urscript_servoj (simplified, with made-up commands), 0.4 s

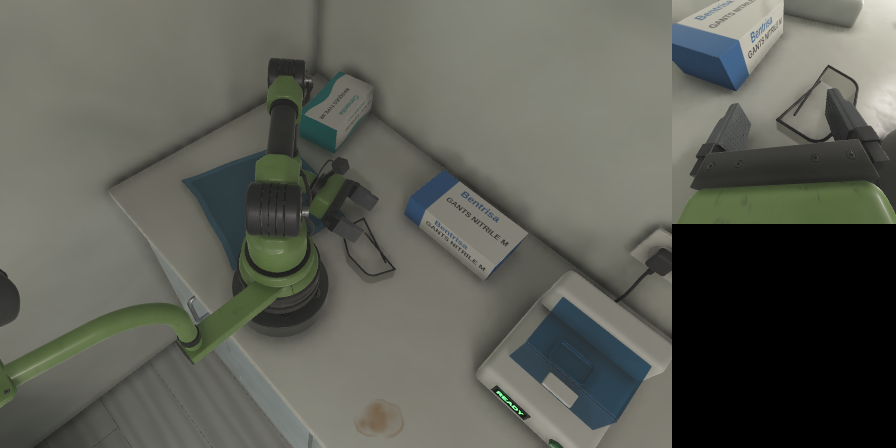R joints 44 80 116 -93 79 -20, 2 -218 47, -90 -34 -29, -41 89 21, 94. Camera -308 221 809, 36 -42 -83, -69 -72 6
servoj([0.7745, 1.3909, 2.0287, -1.6236, 1.3865, -0.3440])
rq_move(0)

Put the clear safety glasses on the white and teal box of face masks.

servoj([0.8578, 1.2320, 2.0921, -1.4517, 1.2615, -0.2941])
